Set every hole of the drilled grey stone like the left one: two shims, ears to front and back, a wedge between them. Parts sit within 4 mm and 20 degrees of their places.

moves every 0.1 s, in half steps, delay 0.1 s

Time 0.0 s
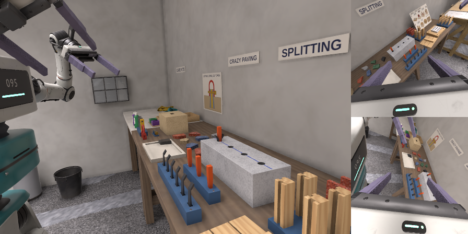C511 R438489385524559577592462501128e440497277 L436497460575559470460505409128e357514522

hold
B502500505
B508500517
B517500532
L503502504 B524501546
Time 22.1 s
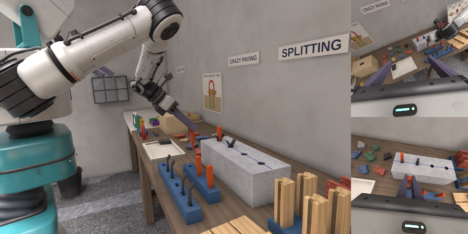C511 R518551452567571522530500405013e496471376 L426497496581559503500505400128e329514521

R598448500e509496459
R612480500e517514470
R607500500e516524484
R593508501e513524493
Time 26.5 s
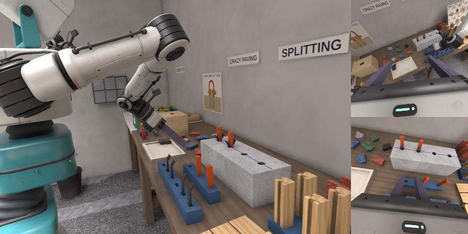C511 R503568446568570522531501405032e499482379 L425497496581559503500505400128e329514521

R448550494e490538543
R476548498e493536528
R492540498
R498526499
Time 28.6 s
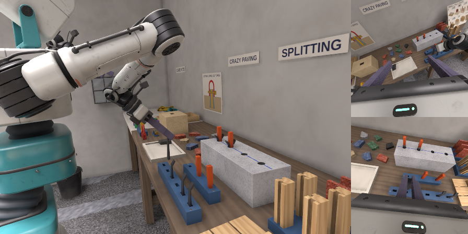C511 R496557445567571521530500405013e496479382 L426497497581559503500505400128e329514521

R586444481e518478414
R606472474e522498411
R612492471e520510415
R613500469e516518422
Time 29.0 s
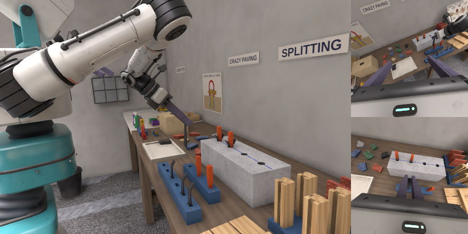C511 R515547440567571521530500405013e500473364 L426497496581559503500505400128e329514521

R613500469e512518429
R613502469e509520439
R611502470e507520447
R599504478501500498500e505518466
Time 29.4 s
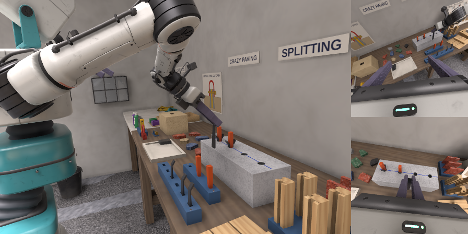C511 R541547433567571521530500405013e502477349 L426497496581559503500505400128e329514521

R585508488e504516484
R562508496
R539506499
R518504501
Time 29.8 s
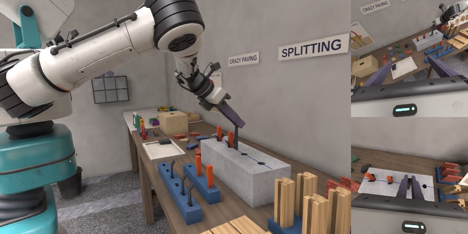C511 R558549431567571521530500405013e503481344 L426497496581559503500505400128e329514521

hold
hold
R500500500
hold
R503500502
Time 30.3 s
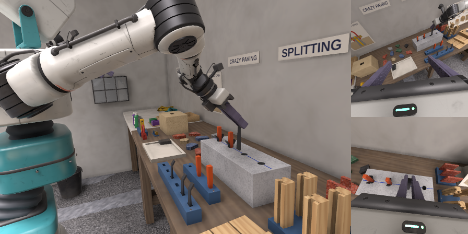C511 R559549431568571521530500405013e504482344 L426497496581559503500505400128e329514521

R513502505
R523506508
R527514508
R524520506
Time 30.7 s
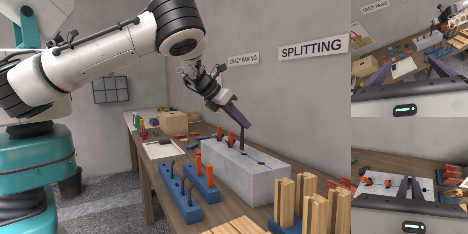C511 R563551432567571521530500405013e504483346 L426497496581559503500505400128e329514521

R512524502
R502532501
R500544500e504514509
R500556500
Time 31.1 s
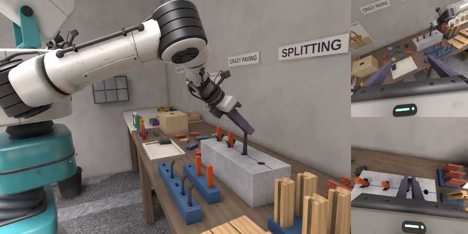C511 R565557433568571521530500405013e505486348 L426497496581559503500505400128e329514521

R500560500
R500558500
R500544500
R500526500
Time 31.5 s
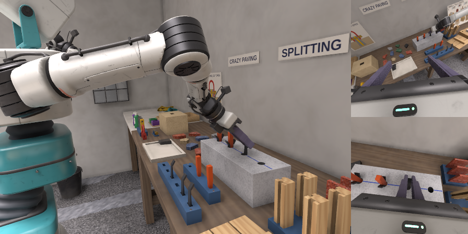C511 R565570433568571521530500405013e506491350 L426497496581559503500505400128e329514521

R500512500
hold
hold
R501502498500500500519
hold
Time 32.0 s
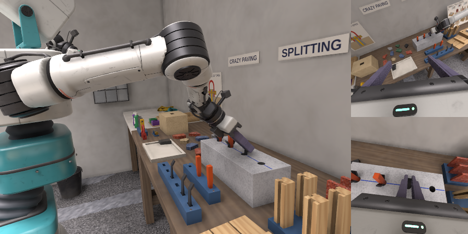C511 R565572433568571521530500405013e507493351 L426497496581559503500505400128e329514521

hold
R500500500
hold
R496492500
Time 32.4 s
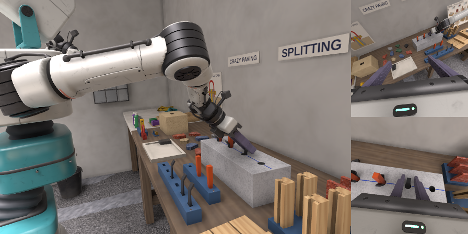C511 R565572433568571521530500405032e507494351 L426497496581559503500505400128e329514521

R489482496
R475472491501492503500e495476472
R465466485500480504500
R460476482497462505500
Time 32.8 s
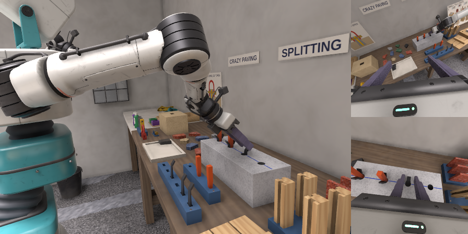C511 R561568431566571524535500406032e506491348 L426497497581559503500505400128e329514521

R459490479495444509500e485506404
R461496480494436510500e481512407
R462498481493438508500e480504429
R462500481493440505500e483502449
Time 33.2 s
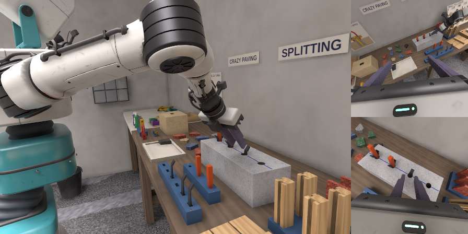C511 R553565427547576545569500428032e503490329 L426497496581559503500505400128e329514521

R464502482493442505500e485510457
R465502481493442505500e490530465
R461504480491436504500e496548475
R455504477489430503500e501548489
